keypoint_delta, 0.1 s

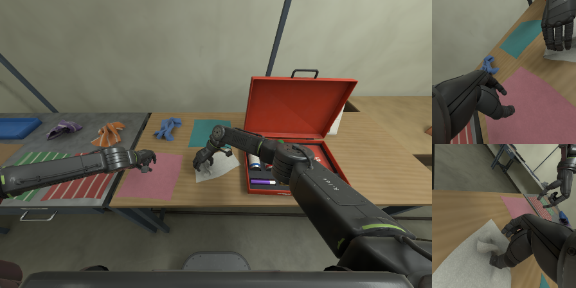R -54 605 380, 0 100 0, -90 0 -43, 52, tips 13 7 105, 18 71 105, 3 72 106, -11 71 102, -24 74 92. L -278 540 344, 0 100 0, -16 0 -99, 15, tips 13 -20 105, 12 -59 106, 5 -37 62, -8 -34 56, -18 -33 50. Base. Head 0 49. Camera 642, 0 75 66, 100 0 0

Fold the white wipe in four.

R494489497504500503496500499t500499500i500500500m500500500r500500500l500501499 L500500500t500500500i500500500m500499500r500500501l500500499 B500500500 E501500
